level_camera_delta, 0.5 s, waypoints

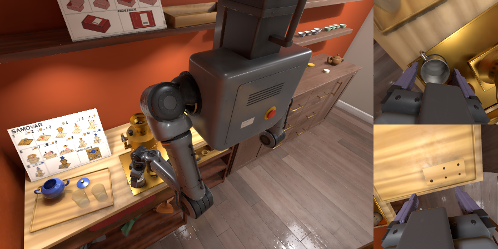R 219 783 969, -7 99 14, 89 0 45, 94. L -236 902 565, -20 98 5, 26 0 97, 86. Base. Camera 1732, 2 67 74, 100 -3 0

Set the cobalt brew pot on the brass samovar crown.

R500500499 L475447503502496499500
